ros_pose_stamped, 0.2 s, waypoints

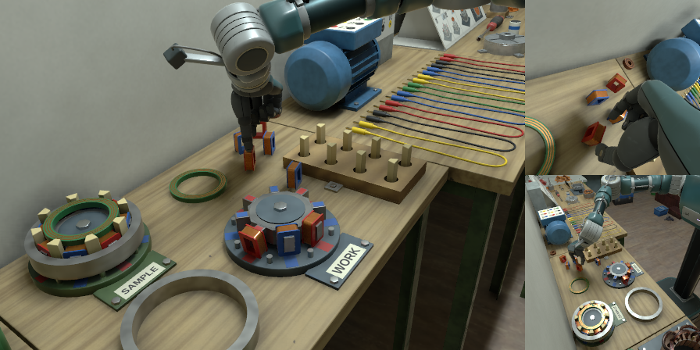R 653 -132 63, 1 1 -100, 52 -86 0, 23, tips 16 20 124, 15 73 126, 7 43 74, -10 40 66, -21 39 60. Base. Camera 180 420 418, 54 -66 -51, -79 -60 -6
pose: {position: {x: 0.6528, y: -0.1319, z: 0.0626}, orientation: {x: -0.964, y: -0.267, z: -0.006, w: 0.001}}
gripper: {position: 0.0227}
thumb: {thumb_x: 0.0155, thumb_y: 0.0204, thumb_z: 0.1245}
index: {index_x: 0.0150, index_y: 0.0731, index_z: 0.1257}
middle: {middle_x: 0.0067, middle_y: 0.0430, middle_z: 0.0743}
ring: {ring_x: -0.0100, ring_y: 0.0405, ring_z: 0.0662}
little: {little_x: -0.0214, little_y: 0.0389, little_z: 0.0598}
base: {forward: 0.0000, left: 0.0000, turn_left: 0.000}

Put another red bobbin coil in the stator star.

pose: {position: {x: 0.6526, y: -0.1317, z: 0.0547}, orientation: {x: -0.964, y: -0.268, z: -0.006, w: 0.001}}
gripper: {position: 0.0225}
thumb: {thumb_x: 0.0158, thumb_y: 0.0204, thumb_z: 0.1244}
index: {index_x: 0.0150, index_y: 0.0722, index_z: 0.1256}
middle: {middle_x: 0.0067, middle_y: 0.0431, middle_z: 0.0745}
ring: {ring_x: -0.0100, ring_y: 0.0404, ring_z: 0.0663}
little: {little_x: -0.0211, little_y: 0.0389, little_z: 0.0599}
base: {forward: 0.0000, left: -0.0001, turn_left: 0.000}
